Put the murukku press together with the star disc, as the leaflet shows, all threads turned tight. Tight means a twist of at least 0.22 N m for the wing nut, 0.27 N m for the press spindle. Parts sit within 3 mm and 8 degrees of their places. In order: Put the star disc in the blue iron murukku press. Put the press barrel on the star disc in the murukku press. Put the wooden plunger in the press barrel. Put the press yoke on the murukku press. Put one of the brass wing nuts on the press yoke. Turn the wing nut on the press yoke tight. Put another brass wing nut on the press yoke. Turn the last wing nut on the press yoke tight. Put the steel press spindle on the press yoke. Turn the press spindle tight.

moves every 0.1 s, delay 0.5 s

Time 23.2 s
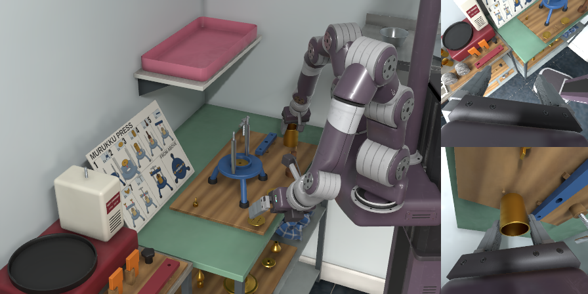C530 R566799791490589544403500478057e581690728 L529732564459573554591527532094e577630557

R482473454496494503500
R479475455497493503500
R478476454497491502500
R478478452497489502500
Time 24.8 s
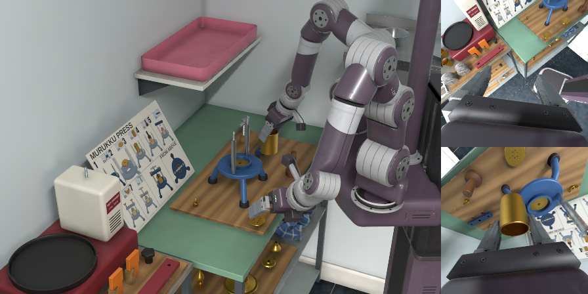C530 R536767715464590525440498420057e574649688 L529732564459573554591527532094e577629557

R487497506
hold
hold
R501498500500500501500
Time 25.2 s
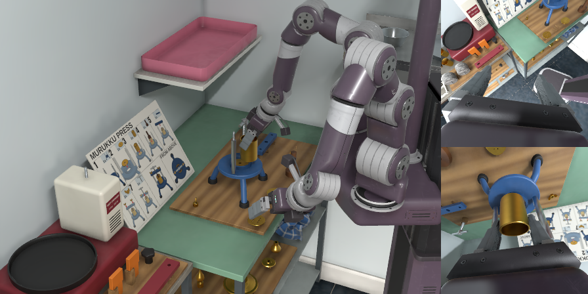C530 R518768712461590521453500412057e562651689 L529732564459573554591527532094e577629557

hold
hold
hold
hold
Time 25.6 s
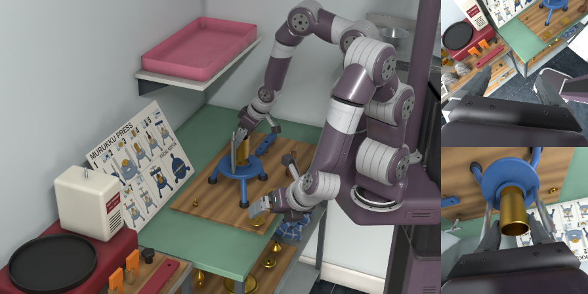C530 R515768714460589521453500412057e561652690 L529732564459573554591527532094e577629557

hold
R502498500
hold
hold
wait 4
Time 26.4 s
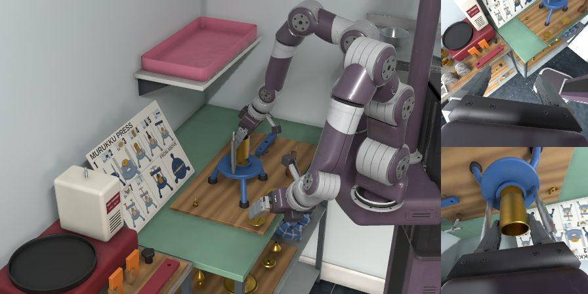C530 R515768714460589521453500412057e561652690 L529732564459573554591527532094e577629557

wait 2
R502505499
R502511499500500501500
R502511499
R502509500
R501507500
R501506500
R502504499
hold
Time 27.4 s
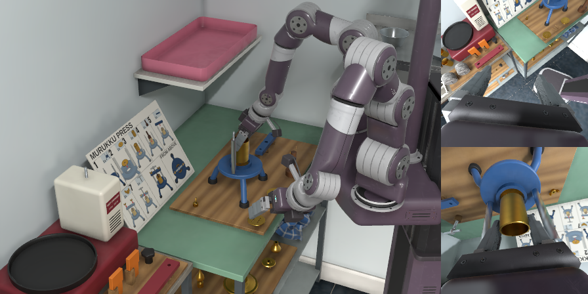C530 R515772714459589521453500412057e559655691 L529732564459573554591527532094e577629557

hold
hold
R501500500500500500510
R501500500500500500506
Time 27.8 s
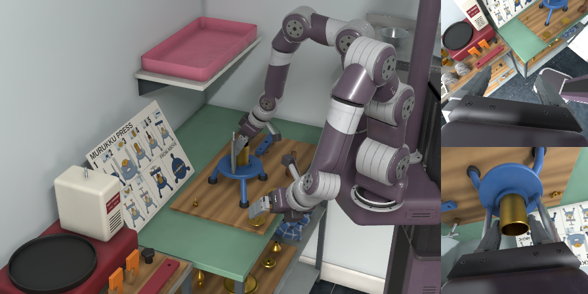C530 R515775714459589521453499412057e557657692 L529732564459573554591527532094e577629557

hold
hold
R501497500
R506488497
R513479494
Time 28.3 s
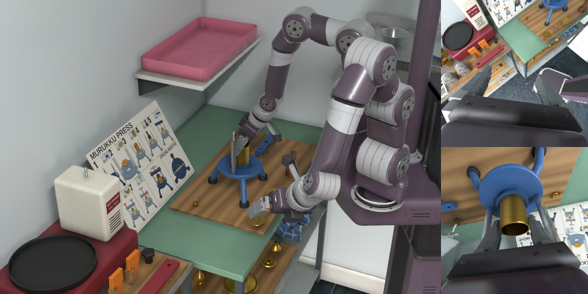C530 R515775714459589521453500412067e557657692 L529732564459573554591527532094e577629557

R524474489e518474491 Le500501500
R536475486e517471494 Le500501500
R544488494499505499500
R548503506497512497500
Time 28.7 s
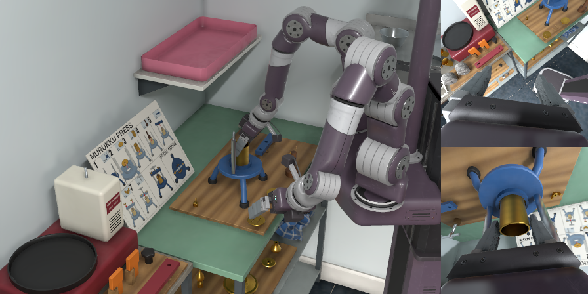C530 R515774714459589521453500412063e559655691 L529732564459573554591527532094e577629557

R547514519496517496500
R544519529496520496500
R542522533496523495500
R541522533497523495500
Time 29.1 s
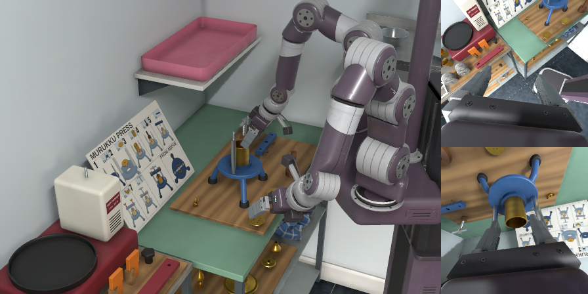C530 R528764709459589522452499412063e567645689 L529732564459573555591527532094e577629557

R540521532498522496500
R536521530499520496500
R523521522500514497500
R510519513501507498500
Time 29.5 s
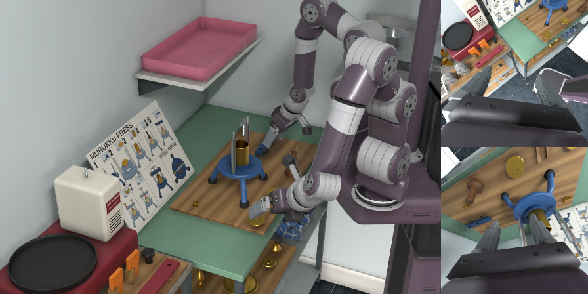C530 R547770718469592525431497428063e571649699 L529732564459573554591527532094e577630557

R503511506501503499500
R501504501
R501500500
hold
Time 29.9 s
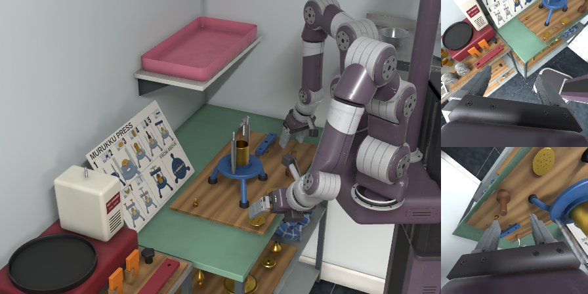C530 R563781731483594529412498453063e575657711 L530732564459573554591527532094e577629557

R501500500500500500479e501501497 Le505504505
R500507503e499508502
R500514506e498515507 Le503501503
R500516506
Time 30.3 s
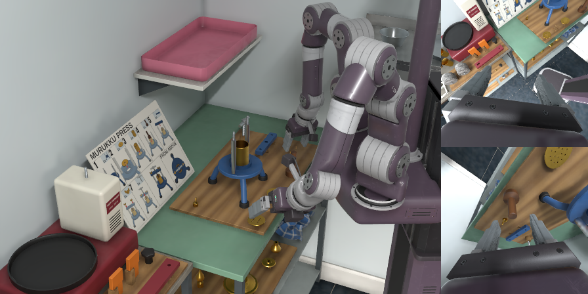C530 R563784733484594530411499455063e574660713 L529732564459573554591527532094e577629557

R500515505
R499513504
R499510503
R500505501
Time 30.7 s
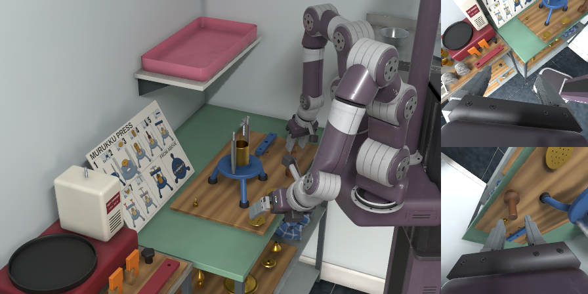C530 R564786734484594530411500455042e574664714 L530732564459573554591527532094e578631558

hold
hold
R500499500500500500460
R500500500500500500460
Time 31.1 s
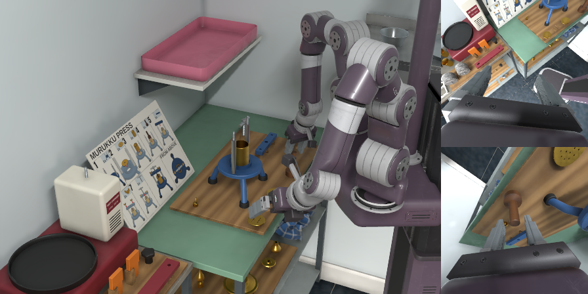C530 R563794736484594530411500455042e573670717 L529732564459573554591527532094e578631558

R500500500500500500465
hold
R500498500
R500488499
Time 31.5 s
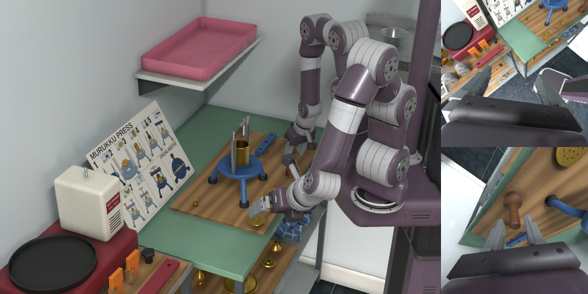C530 R563794736484594530411500455042e573670718 L529732564459573554591527532094e578631558

R500475499
R498464497500499498500
R495456494500497496500
R487457487499493493500
